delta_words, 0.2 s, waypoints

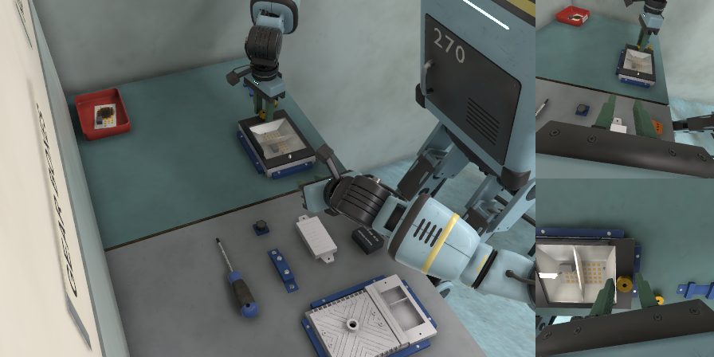R 8 822 1021, 0 100 0, -62 0 79, 35. L 104 740 696, -34 57 75, 92 1 40, 30. Base. Camera 873, 2 72 69, 100 -2 0

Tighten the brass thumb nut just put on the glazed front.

R right 0 cw 5 close 35 L right 0
